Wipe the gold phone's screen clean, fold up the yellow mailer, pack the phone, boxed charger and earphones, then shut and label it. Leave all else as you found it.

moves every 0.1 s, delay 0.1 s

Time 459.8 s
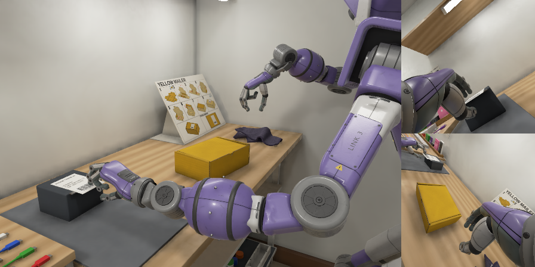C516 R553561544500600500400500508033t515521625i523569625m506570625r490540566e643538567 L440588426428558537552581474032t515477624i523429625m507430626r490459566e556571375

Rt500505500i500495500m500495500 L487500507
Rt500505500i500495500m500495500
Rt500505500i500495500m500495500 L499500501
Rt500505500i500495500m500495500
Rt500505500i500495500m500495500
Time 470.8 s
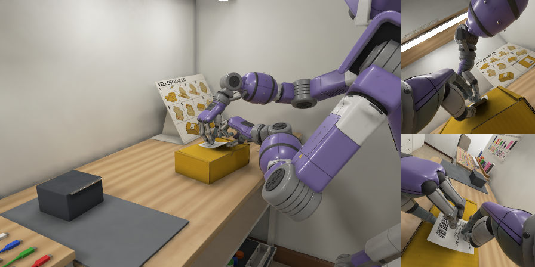C516 R512586519504600502418505443000t515542622i524550625m506549625r490541560e600549546 L524581508445567549551574456025t515475624i524436625m506436626r490460565e551576398

L514500488t500497501
L517501485t500497500
R502501500 L514500484499499500500t500497500
R506495497 L504495476498499498500e497493480
R510488492 L491490468496499495500e487482471
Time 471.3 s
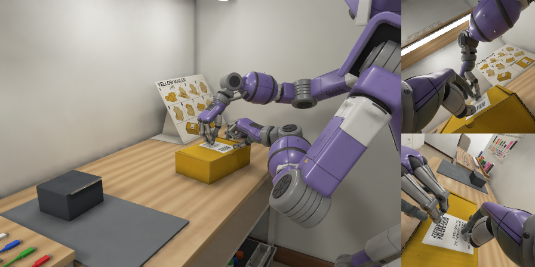C516 R512586519504600503418505443000t515542622i524550625m506549625r490541560e600549546 L531581502444568548551574456021t515472625i524436625m506436626r490460566e554577393

R515489487i500499500 L479488467494500493500e482473469
R517496485 L470488470493500492500e479468472
R513504490i499498499e508502505 L466488471492499491500e479464472
R506508495 L465489471492499491500e483463473
R502509498 L465488471493499492500e486461473
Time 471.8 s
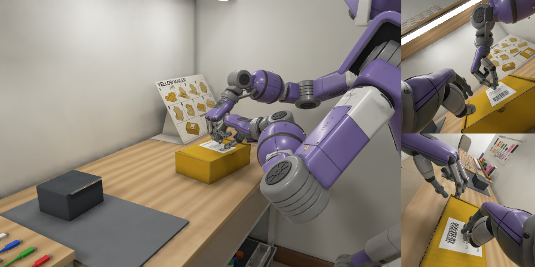C516 R520583513504600503418505443000t516542622i525550626m506549625r490541560e605549549 L519576484454579540560561449020t515471625i524436625m506436626r490460566e545563378

R504509497 L467489472493499492500
R513498489 L480493483
R522489482 L494498495499500498500
R518498485
R509511492
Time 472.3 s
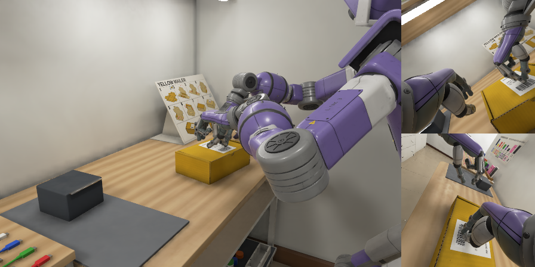C516 R525584508504600503418505443000t516542622i524551625m506549625r490541560e608551551 L507571473462587532567549444020t515471625i524436625m506436626r490460566e541548368

R502511497
R500504500i499498499 L500500500
hold
hold
R500503500
R500505500
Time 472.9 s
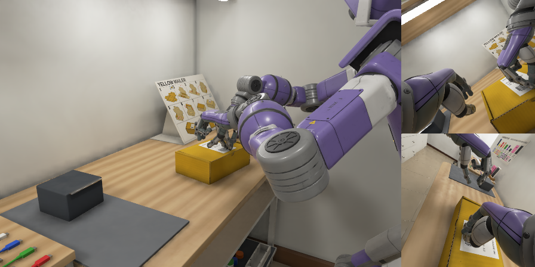C516 R527587506504600503418505443000t516542622i524550625m506549625r490541560e610553551 L507571473462587532567549444020t515471625i524436625m506436626r490460566e541548368

hold
hold
R504481501i500499500 L494499496498501499500t500502500i500498500m500498500
R507461503t500494501i501506501m500507501r500500502 L489497491497502497500t500508500i500492500m500492500
R512460510500505501500t499482502i502516502m500514501r500499504 L487494489497502497500t500513500i500487500m500487500
R520474520500511501500t499474502i501524501m500524501r500499505 L488494489497502497500t500517500i500483500m500483500
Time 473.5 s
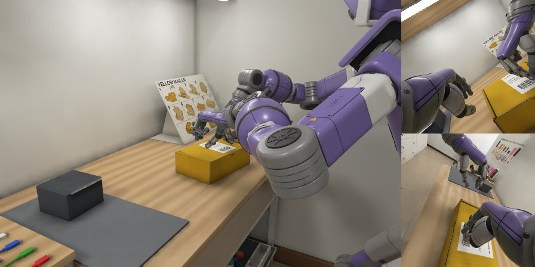C516 R529579507504600503418505443000t516541622i524551625m506550625r490541560e609550552 L505571471465589530567547442025t515473625i524433625m506433626r490460566e540545366

R527484531500515501500t500479501i499517500m500519500r500500504 L488495489497502496500t500515500i500486500m500486500
R533488538499517501500i498513499m500515500 L488495489497503496500
R535489541499518501500i499506499m500507499r500500501 L488494489497503497500
R536489542499519501500e551485518 L487494489497502497500
R535489541499519501500e551482515 L488495489497502497500
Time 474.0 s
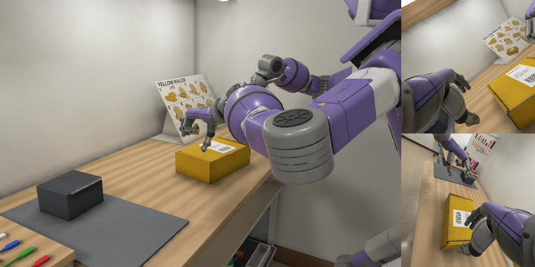C516 R544569524502600501405502468046t515515624i524576626m506577626r490540566e628546563 L498568465472592527567539437062t515492625i524415625m506415626r490460566e540537361

R532490538499517501500t500501500e548482510 L489496490497502497500
R520494524500511501500 L492498494
R506498508
L499501500500500499500
hold
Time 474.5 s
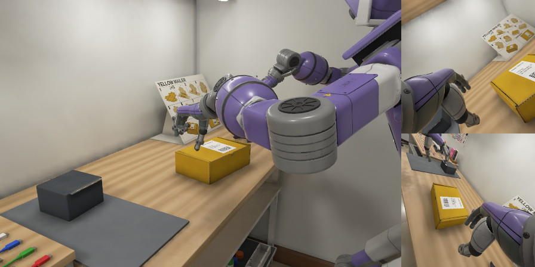C516 R557565539499600500400499492047t515515624i524577626m506577625r490540566e648539567 L494566461476594524567534434063t515493625i524415625m506414626r490460566e540533360

hold
hold
hold
hold
hold
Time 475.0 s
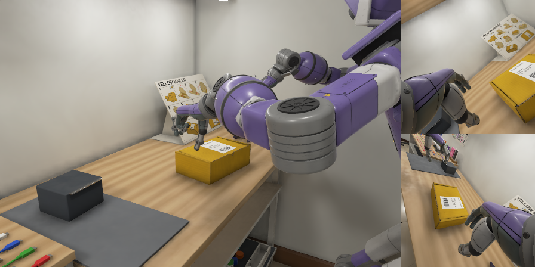C516 R556565539500600500400500492047t515516624i524577626m506577625r490540566e647539567 L494566461477594524567533434063t515493625i524415625m506414626r490460566e540533360

hold
hold
hold
hold
hold
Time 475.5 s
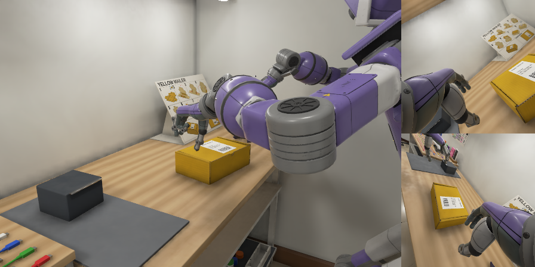C516 R556565539500600500400500491047t515516624i524577626m506577625r490540566e647539567 L494566461477594524567533434063t515493625i524415625m506414626r490460566e540533360

done
